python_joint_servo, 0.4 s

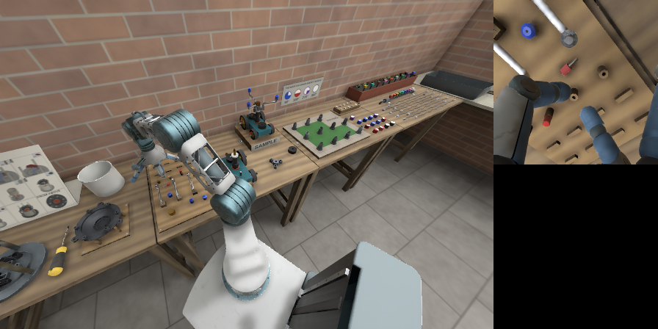R joints 40 -42 35 80 0 65 25, 641 -91 942, 0 0 -100, 92 -40 0, 23, tips 0 -21 158, 124 0 138, 0 21 158, -123 0 139. Torso joints 587. Base. Head -54 46. Camera -13 98 1560, 40 -56 -72, -81 -59 0
arm.servo_j([0.699, -0.736, 0.613, 1.396, 0.007, 1.135, 0.439])
arm.gripper.move(0.023)
arm.move_thumb(0.000, -0.021, 0.158)
arm.move_index(0.124, 0.000, 0.138)
arm.move_middle(0.000, 0.021, 0.158)
arm.move_ring(-0.123, 0.000, 0.139)
torso.move(0.587)
base.move(0.000, 0.000, 0.000)
head.move(-0.946, 0.810)

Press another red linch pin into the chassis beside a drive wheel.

arm.servo_j([0.724, -0.789, 0.586, 1.509, 0.005, 1.049, 0.500])
arm.gripper.move(0.022)
arm.move_ring(-0.124, 0.000, 0.138)
